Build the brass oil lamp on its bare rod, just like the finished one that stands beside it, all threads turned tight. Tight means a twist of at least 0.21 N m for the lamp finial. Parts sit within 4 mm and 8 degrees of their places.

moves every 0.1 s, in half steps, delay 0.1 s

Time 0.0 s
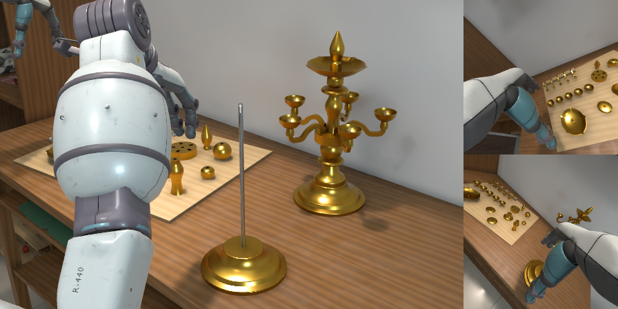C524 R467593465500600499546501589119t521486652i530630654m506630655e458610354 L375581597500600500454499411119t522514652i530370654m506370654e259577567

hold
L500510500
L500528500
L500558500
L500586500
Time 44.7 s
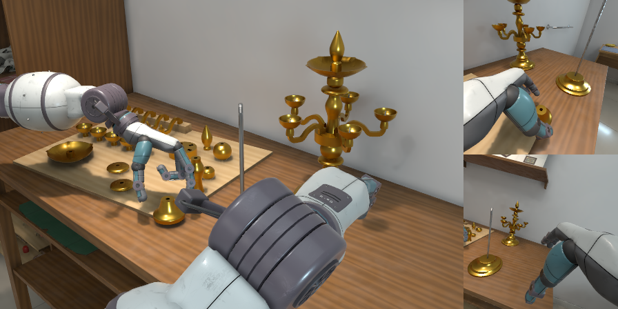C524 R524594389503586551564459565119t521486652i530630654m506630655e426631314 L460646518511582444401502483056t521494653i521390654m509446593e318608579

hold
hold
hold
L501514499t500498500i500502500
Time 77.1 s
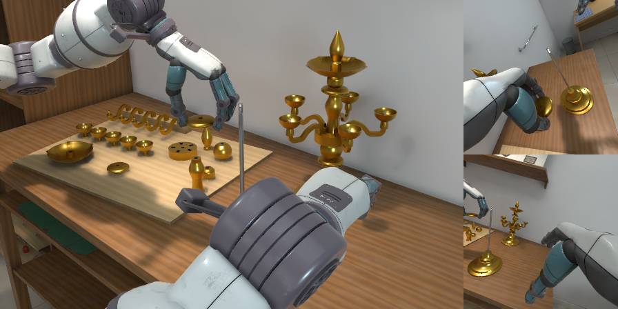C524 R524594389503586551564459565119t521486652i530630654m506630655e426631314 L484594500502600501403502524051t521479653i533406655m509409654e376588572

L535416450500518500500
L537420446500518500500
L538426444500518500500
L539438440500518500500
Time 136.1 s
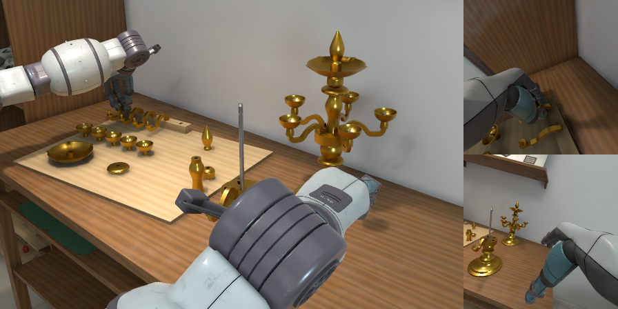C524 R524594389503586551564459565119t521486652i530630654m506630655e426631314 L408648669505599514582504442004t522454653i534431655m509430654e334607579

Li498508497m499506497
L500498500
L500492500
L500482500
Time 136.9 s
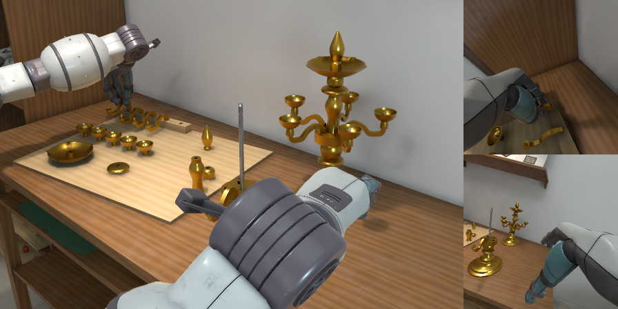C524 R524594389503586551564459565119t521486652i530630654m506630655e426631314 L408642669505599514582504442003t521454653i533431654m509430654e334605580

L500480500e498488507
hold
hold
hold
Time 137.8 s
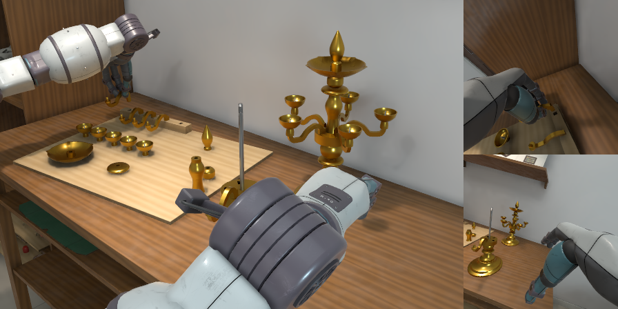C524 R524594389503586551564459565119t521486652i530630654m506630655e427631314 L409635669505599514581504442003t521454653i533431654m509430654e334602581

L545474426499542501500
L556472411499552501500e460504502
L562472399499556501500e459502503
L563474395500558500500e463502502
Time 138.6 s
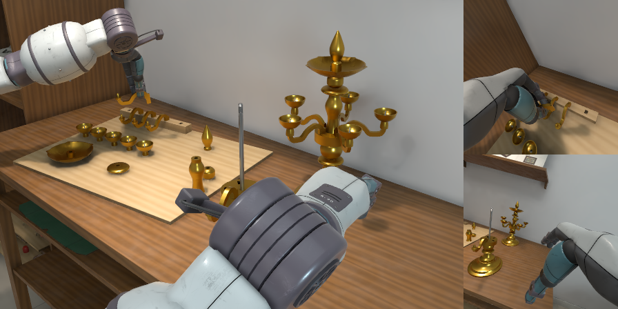C524 R524594389503586551564459565119t521486652i530630654m506630655e427631314 L430625635512599509528505404003t521454653i533431654m509430654e322604581

L560478392500560500500e493500501
L560478392500560500500e500498500
L560480392500560500500e507500499
L560480392500560500500e513500499
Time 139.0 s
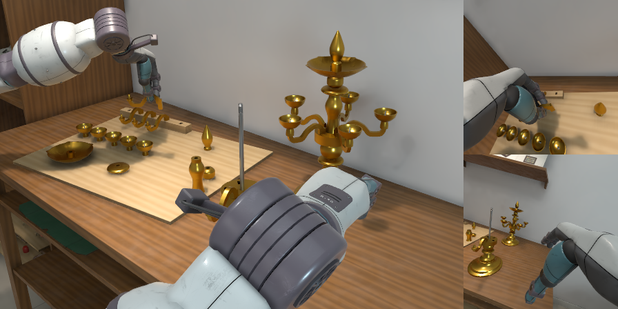C524 R524594389503586551564459565119t521486652i530630654m506630655e427631314 L442621613513599505487506401003t521454653i533431654m509430654e321604582

L562480391500560500500e518502499
L562480391500560500500t503485495i499507498m499507497e526502498
L560480392500560500500e531502498
L560480392500558500500e538502497
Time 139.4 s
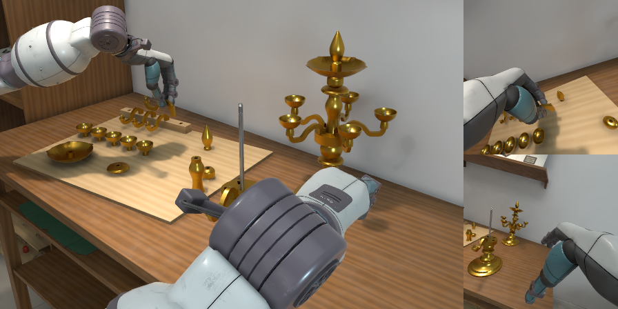C524 R524594389503586551564459565119t521486652i530630654m506630655e427631314 L454617591513599500448507415003t521454653i534431655m509430654e324604581

L562480391499560499500e545502495
L563478392499560499500e551500493
L563480392500560500500e558500491
L563480392500558500500
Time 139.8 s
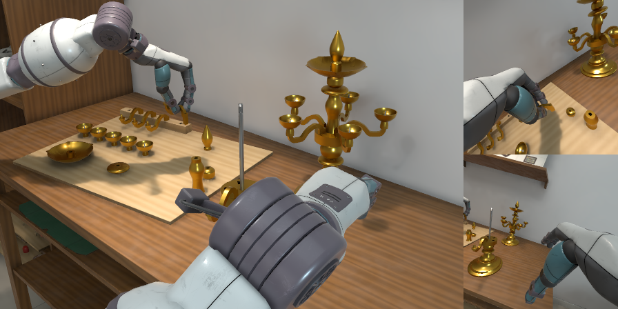C524 R524594389503586551564459565119t521486652i530630654m506630655e427631314 L466614569511599496418507443003t522454653i534430655m508430654e333605580

L562480391500560500500
L562478391500560500500
L562480391500560500500
L565480391500558500500
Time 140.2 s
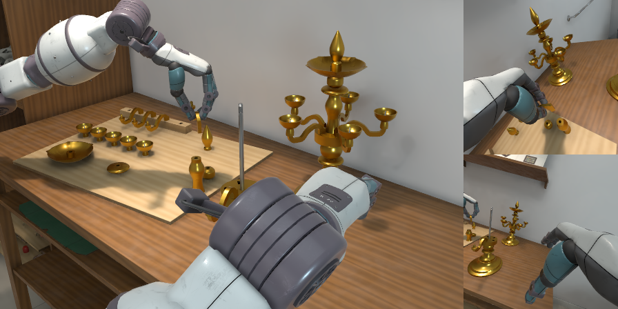C524 R524594389503586551564459565119t521486652i530630654m506630655e427631314 L478610548508599493402507480003t522454653i534430655m508430654e347604578

L565480391500558500500
L565478391500560500500
L562480391500560500500
L562478391500558500500
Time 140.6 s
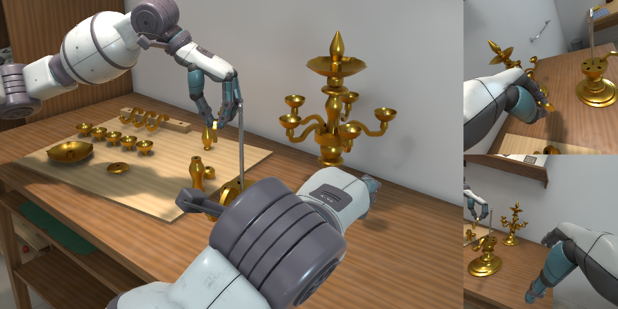C524 R524594389503586551564460565119t521486652i530630654m506630655e427631314 L490606526504600491402506521003t522454653i534430655m508430654e366603571

L562480391503558500500
L562480391503558500500
L560480390501558501500
L559480391500558500500
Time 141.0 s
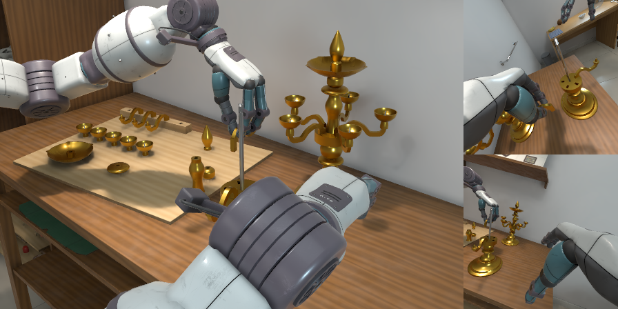C524 R524594389503586551564460565119t521486652i530630654m506630655e427631314 L503603504500600492419505559003t522454653i534430655m508430654e388598560

L556482397500554500500e598454420
L549490409501548499500
L530504433501534499500
L508526456501520499500
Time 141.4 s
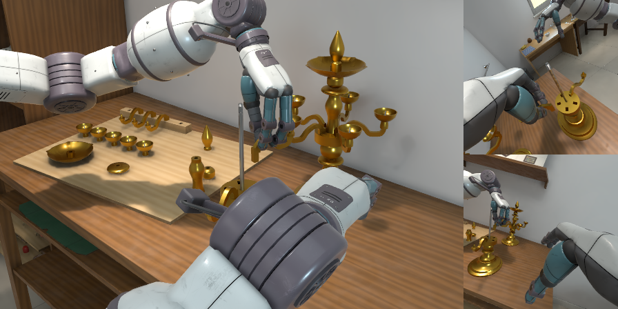C524 R524594389503586551564459565119t521486652i530630654m506630655e427631314 L514599484496600493447504585003t522454653i534430655m508430654e408589544

L493536479500508500500
L489534491
L492524500500500500500t502486495i498508497m500506497
L496512498
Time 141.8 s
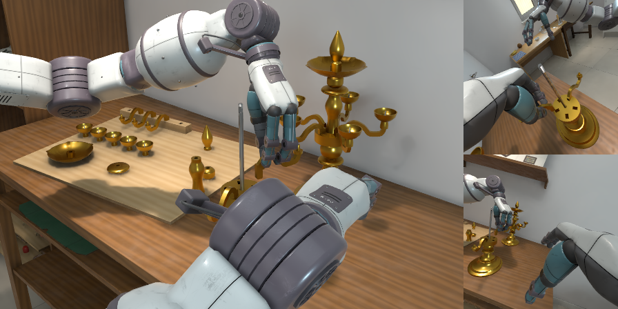C524 R524594389503586551564459565119t521486652i530630654m506630655e426631314 L514605477496600494455504589003t522454653i534430655m508430654e410592540

hold
hold
hold
hold
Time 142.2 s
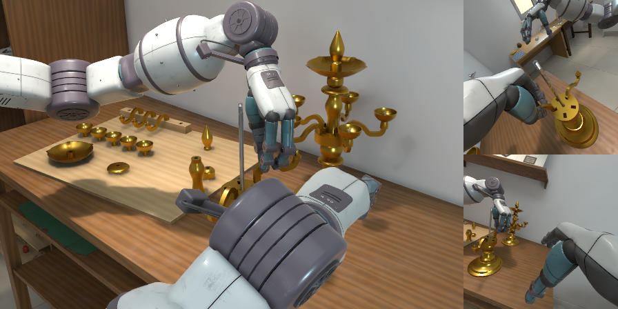C524 R524594389503586551564459565119t521486652i530630654m506630655e426631314 L514607477496600494455504589003t522454653i533431655m509430654e409593540

L496500498499502501500
L494502497497502503500
L494502497
L497500500499500501500
hold
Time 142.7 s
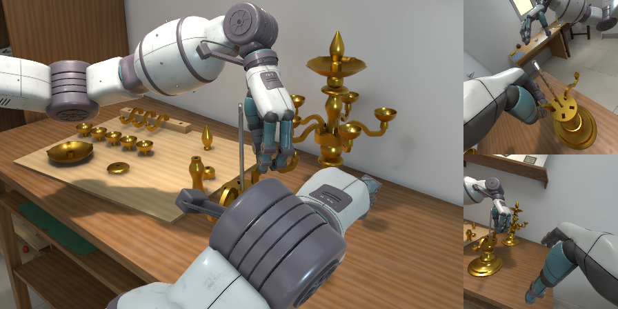C524 R524594389503586551564459565119t521486652i530630654m506630655e426631314 L513607476494600492456504590003t522454653i533431655m509430654e409593540

hold
hold
L501500499499502499500
L501500499496502498500
hold
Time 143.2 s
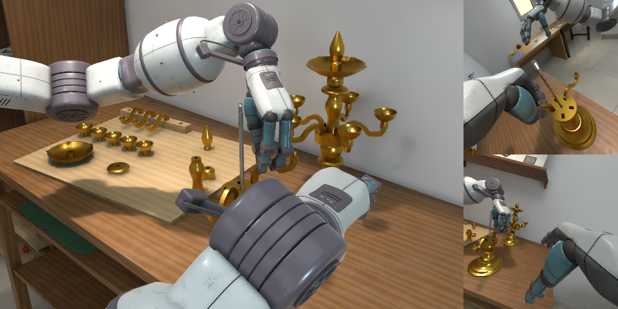C524 R524594389503586551564459565119t521486652i530630654m506630655e426631314 L513607476494600492456505590003t522454653i533431655m509430654e409593540

L501500501
L500502500
L500504500
L500506500
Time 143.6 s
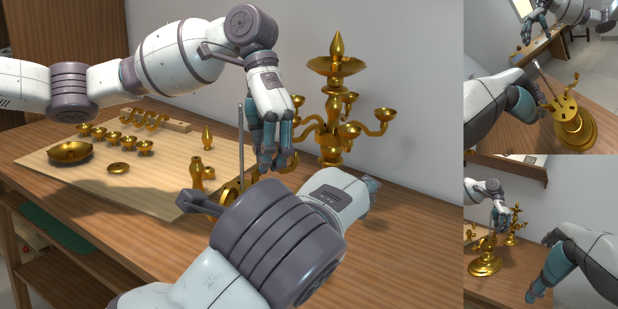C524 R524594389503586551564459565119t521486652i530630654m506630655e426631314 L513607476495599490457506590003t522454653i533431655m509430654e409594539

L500506500
L500506500
L500504500
L500502500
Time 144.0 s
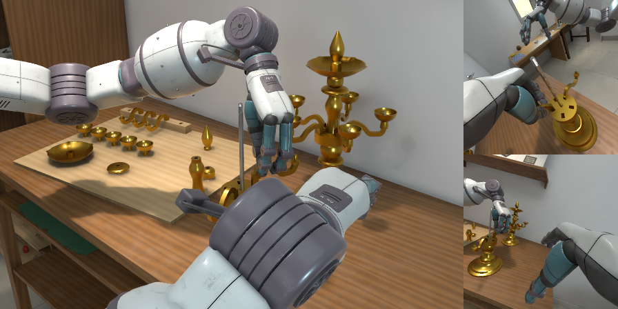C524 R524594389503586551564459565119t521486652i530630654m506630655e426631314 L513609476495599490457506590003t522454653i533431655m509430654e409595539

hold
hold
L500504500
L500508500
L500514500
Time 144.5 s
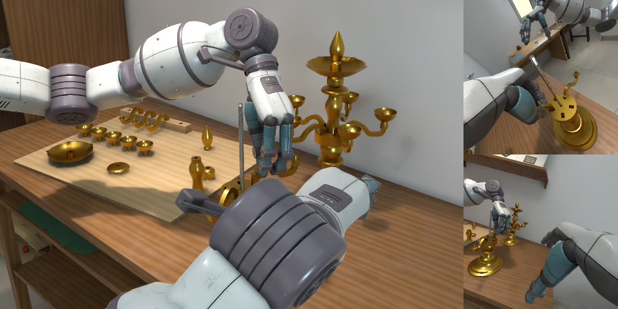C524 R524594389503586551564459565119t521486652i530630654m506630655e426631314 L513609476495599490457506590003t522454653i533431655m509430654e409595539

L500514500
L500514500501500499500
L500510500
hold
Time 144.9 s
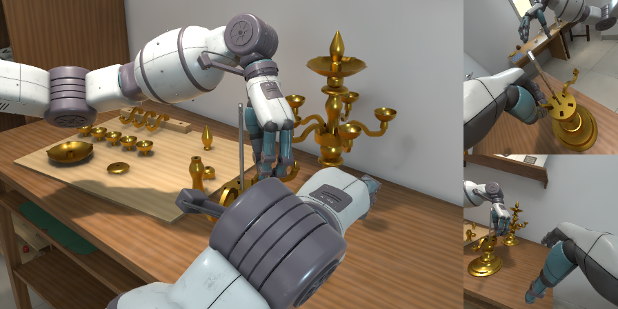C524 R524594389503586551564459565119t521486652i530630654m506630655e426631314 L513612476495599491457506590003t522454653i533431655m509430654e408597539

L500502500t501489497i499506498m500505498
Lt500496499i500502499m500502499
Lt500501500i500499500m500499500
hold
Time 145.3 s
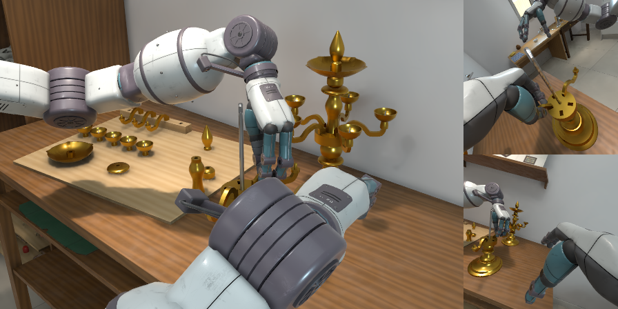C524 R524594389503586551564459565119t521486652i530630654m506630655e426631314 L513613476495599491457506590004t521454653i533431655m509430654e408597539

Lt500501500i500499500m500499500
Li500499500m500499500
Lt501503500i500497500m500497500
Lt501507500i500492500m500494500
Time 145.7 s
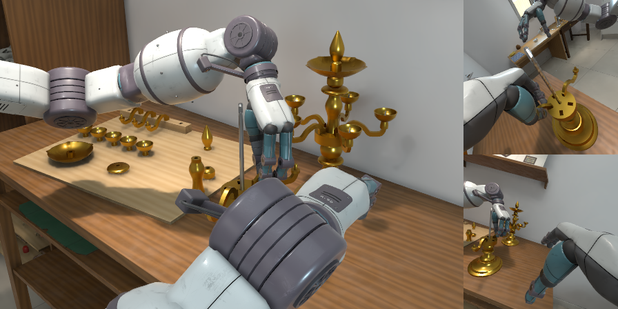C524 R524594389503586551564459565119t521486652i530630654m506630655e426631314 L513613476495599491457506590007t521456653i534429655m509428654e408597539

Lt500508500m500493500
Lt500505500
hold
hold
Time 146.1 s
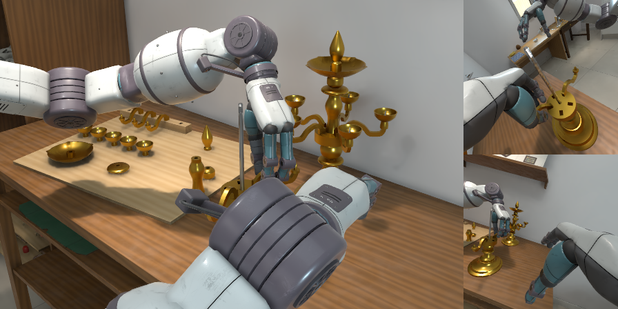C524 R524594389503586551564459565119t521486652i530630654m506630655e426631314 L513613476495599491457506590022t522463653i534421655m509421654e408597539

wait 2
L501484501
L503468506500498500500t500502500i500498500m500498500
L494454522
L478456546501496499500
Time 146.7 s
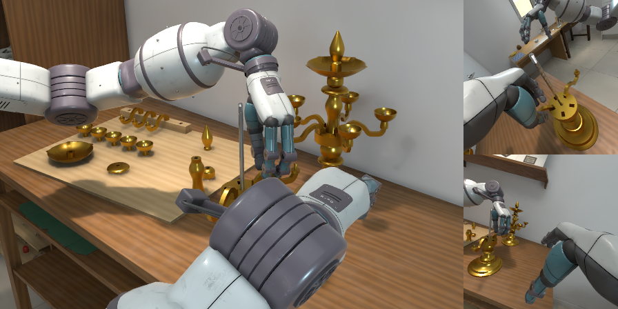C524 R524594389503586551564459565119t521486652i530630654m506630655e426631314 L513609477495599491456506590024t522464653i534420655m509420654e408595539

L456458578500494497500e456490564
L438468603500492497500
L430482620503490497500
L429494623503490497500
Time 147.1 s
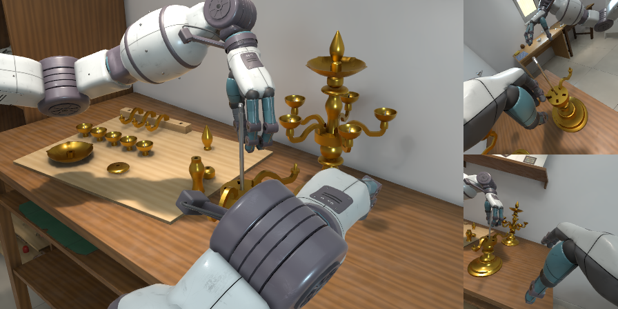C524 R524594389503586551564459565119t521486652i530630654m506630655e426631314 L504601493498600492452506588026t522465653i534419655m509419655e401594550

L431506624504490499500
L435512626503490500500
L435516626503490500500
L435520626503490497500e405504557
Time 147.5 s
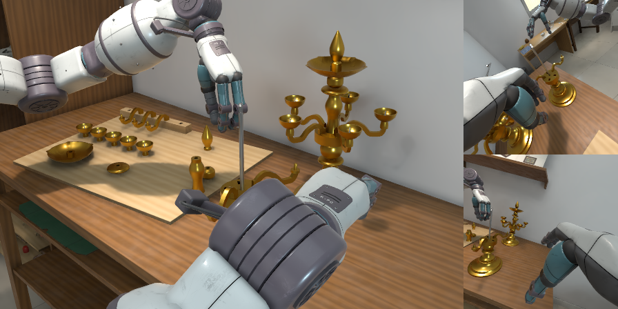C524 R524594389503586551564459565119t521486652i530630654m506630655e426631314 L490602518500600494446505584026t522465653i534419655m509419655e383596565

L436524627504490499500e405500555
L438524626504490499500e408498546
L439526625504490499500
L439526625504490499500
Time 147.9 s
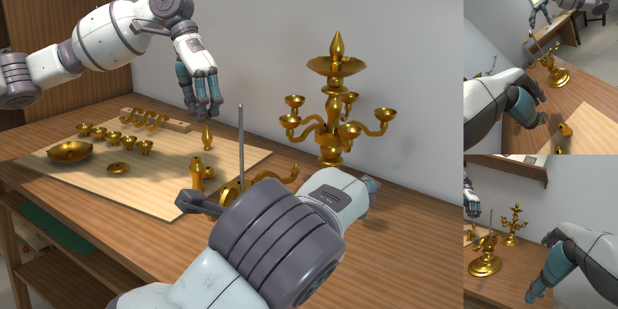C524 R524594389503586551564459565119t521486652i530630654m506630655e426631314 L477607544503600496440504580026t522465653i534419655m509419655e364597575

L438528626504490499500
L438528626504490499500
L438526623504490499500
L438528623504490499500e426488524
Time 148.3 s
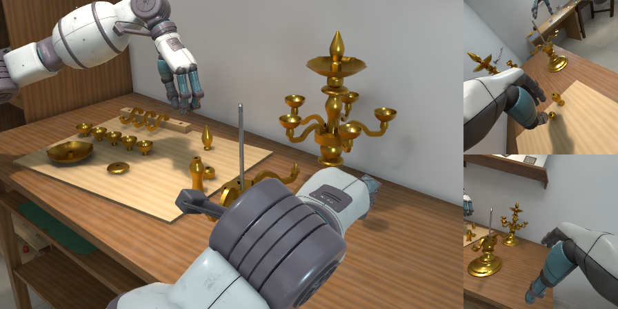C524 R524594389503586551564459565119t521486652i530630654m506630655e426631314 L465612569505600499435504576026t522465653i534419655m509419655e347597581

L439528625504490499500e429484521
L438526626504490499500
L439524625504490496500
L438528626506490497500
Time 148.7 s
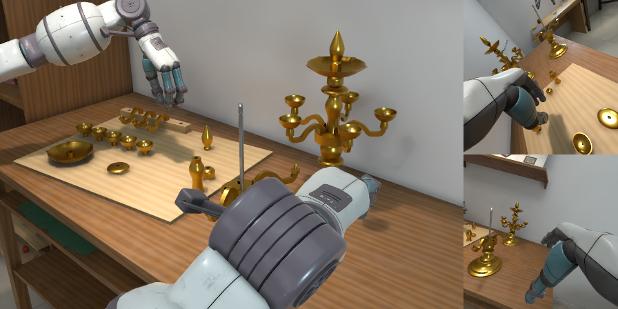C524 R524594389503586551564459565119t521486652i530630654m506630655e427631314 L452617594506600502430503571026t522465653i534419655m509419655e333595585

L439528625506490497500
L438526623504490499500
L438526623504490499500e472482508
L438528626504490499500e477480508
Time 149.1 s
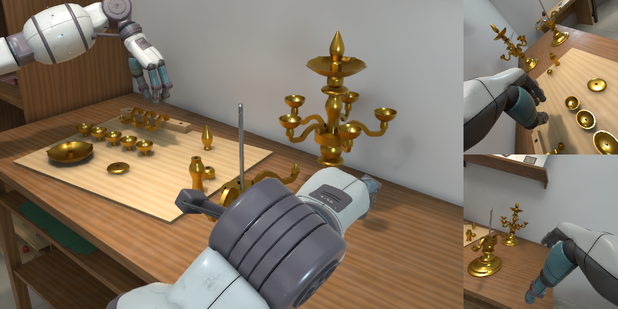C524 R524594389503586551564459565119t521486652i530630654m506630655e427631314 L440623619508600504425503566026t522465653i534419655m509419655e324593586

L438528626506490497500
L439528625506490497500
L442524622506490497500
L444528615506490500500
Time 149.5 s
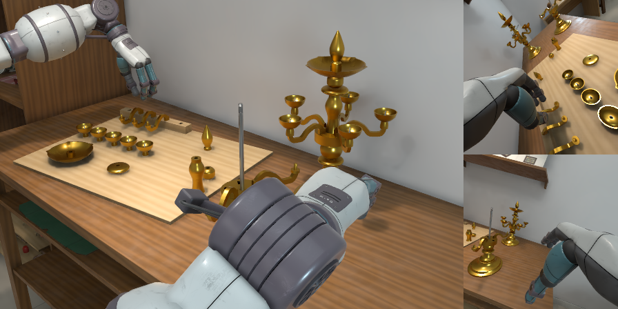C524 R524594389503586551564459565119t521486652i530630654m506630655e427631314 L427628645510599507421504561026t522465653i534419655m509419655e321590588

L456542590506492500500
L472556560
L488558531503498500500
L497546511
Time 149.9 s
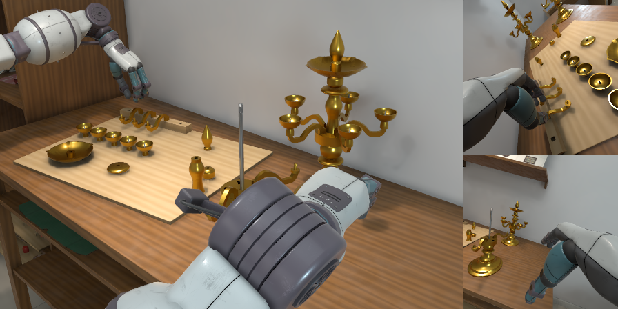C524 R524594389503586551564459565119t521486652i530630654m506630655e427631314 L418637661511599509418503558026t522465653i534419655m509419655e326588588

L503524500
hold
L501500499
hold
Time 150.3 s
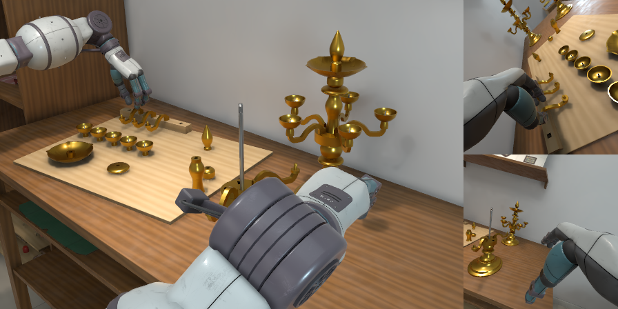C524 R524594389503586551564459565119t521486652i530630654m506630655e427631314 L419642662511599510418503557026t522465653i534419655m509419655e327590587

L500502500
hold
L500502500t500498500i500502500m500502500
L503510497i500501500m500501500
L504522496t500493499i500504499m500503499
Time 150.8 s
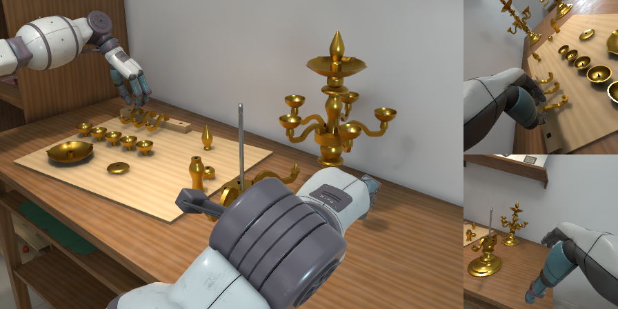C524 R524594389503586551564459565119t521486652i530630654m506630655e427631314 L419642662510599510418503557025t522465653i534419655m509419654e327590587

L504530496t500498500i500502500m500502500
L501528499t500496499i500503499m500503499
L500516500t500502500i500500501m500500501
L500506500i500499500
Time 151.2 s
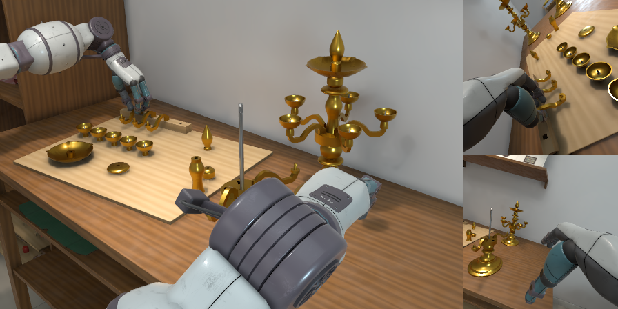C524 R524594389503586551564459565119t521486652i530630654m506630655e427631314 L419647661510599510418503557018t522461653i534422654m509422654e328592587

hold
Lt500501501i500502500m500502500
Lt500497500i500505500m500506499
Lt500496500
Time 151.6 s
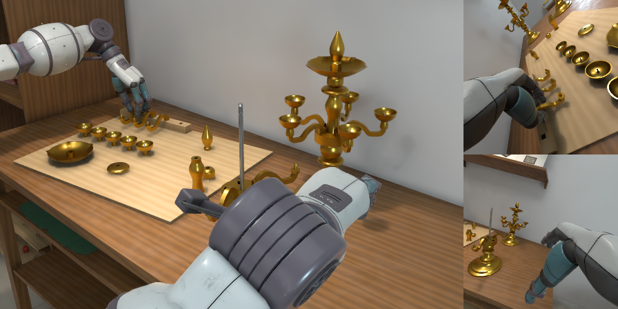C524 R524594389503586551564459565119t521486652i530630654m506630655e427631314 L419648661510599510418503557020t521463653i534423655m509423655e328592586

Lt500495500i500505500m500505500
Li500505500m500504500
Lt500497500i500505500m500504500
Lt500496500i500506500m500505500
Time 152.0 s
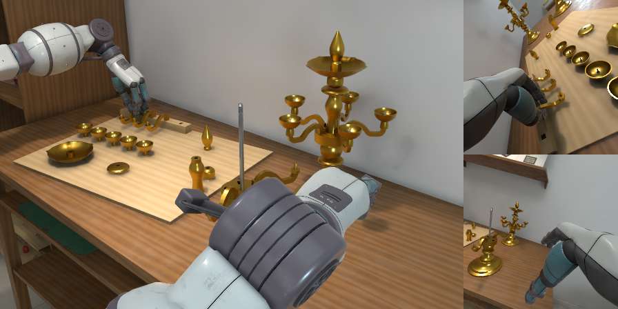C524 R524594389503586551564459565119t521486652i530630654m506630655e427631314 L419648661510599510418503557008t522458653i534429655m509429654e328592586

Lt500496500i500504500m500505500
Lt500498499i499502499m500501499
Lt500492497i499504498m499503498
Lt501486495i498506497m499505496
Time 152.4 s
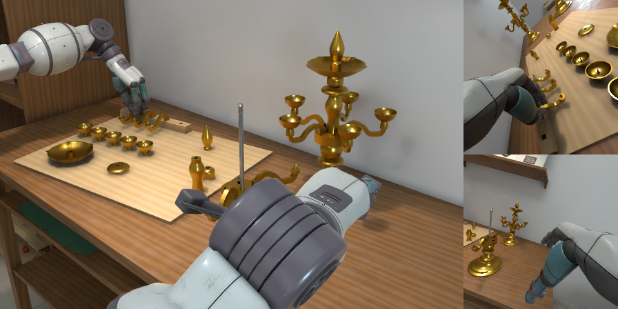C524 R524594389503586551564459565119t521486652i530630654m506630655e427631314 L419648661510599510418503557005t522457653i534431655m509431655e328592586

Lt501486495i499507497m499506497
Lt502486496i498508497m500507497
hold
L500498500
L500492500m499507497
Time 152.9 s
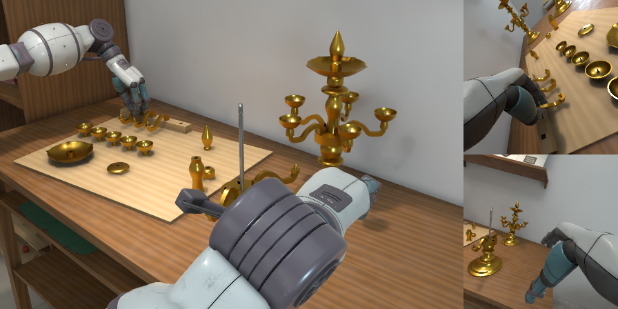C524 R524594389503586551564459565119t521486652i530630654m506630655e427631314 L419648661510599510418503557003t522455653i533432654m509431654e328592586

L500482500e494486506
L500466500
L499456501
L499458499
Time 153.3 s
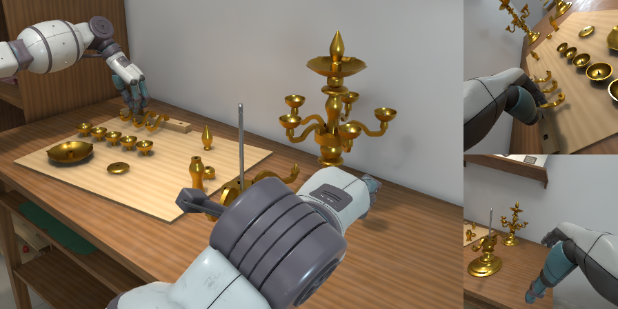C524 R524594389503586551564459565119t521486652i530630654m506630655e427631314 L419645661510599510418502557003t522455653i533432655m509431654e327590587

L500466500
L500480500
hold
hold
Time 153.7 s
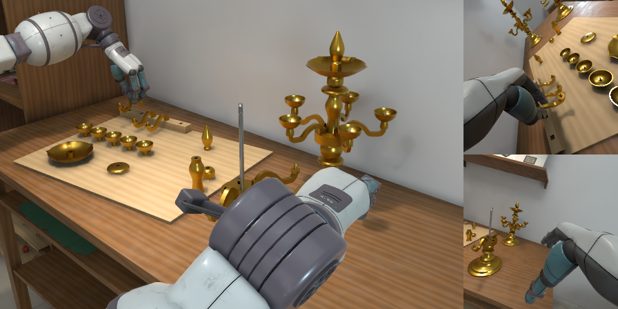C524 R524594389503586551564459565119t521486652i530630654m506630655e426631314 L419638661510599511418502557003t522455653i533432655m509432654e326588588

hold
L503486497
L504472490
L512468466499506501500
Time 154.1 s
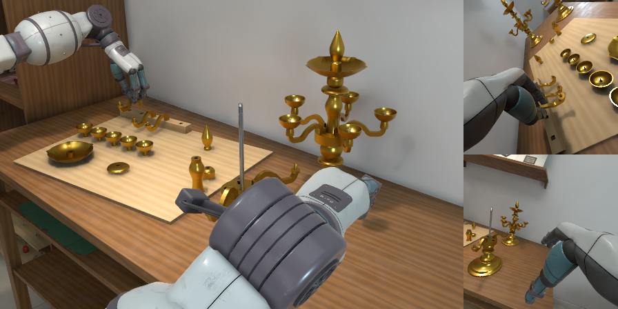C524 R524594389503586551564459565119t521486652i530630654m506630655e426631314 L419636661510599510418503557003t522455653i533432655m509432654e326588588

L521476435499512501500
L533480407499516501500
L538478392500518500500
L541476383499520501500e477510497
